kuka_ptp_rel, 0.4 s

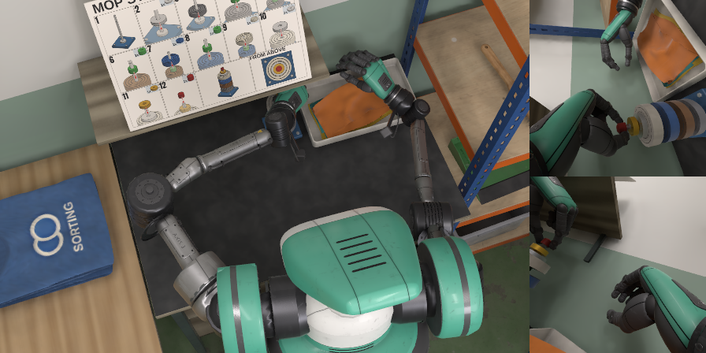R joints 46 5 5 45 115 -58 -104, 710 -119 134, 62 71 -34, 27 21 94, 20, tips 15 29 124, 21 64 125, 4 65 125, -12 64 122, -28 67 109. L joints 99 36 -100 102 32 -52 19, 628 54 188, 65 34 -68, -52 85 -7, 7, tips 18 -31 124, 16 -60 126, 7 -46 63, -11 -43 56, -22 -42 51. Torso joints 249. Base. Camera -278 143 1709, 41 -1 -91, -12 -99 -4

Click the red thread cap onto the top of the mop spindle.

R: PTP_REL {A1 -0.08, A2 0.01, A3 -0.01, A4 0.17, A5 -0.02, A6 0.04, A7 0.08}
L: PTP_REL {A1 -0.01, A2 -0.03, A3 0.00, A4 0.03, A5 -0.06, A6 -0.04, A7 0.06}
L: GRIP(25.4)
L: SET_thumb({thumb_x -2.2, thumb_y 14.5, thumb_z -0.3})
L: SET_index({index_x -1.2, index_y -15.3, index_z -0.7})
L: SET_middle({middle_x 0.0, middle_y 1.0, middle_z 3.9})
L: SET_ring({ring_x 0.3, ring_y 2.5, ring_z 3.5})
L: SET_little({little_x 0.7, little_y 1.0, little_z 3.1})
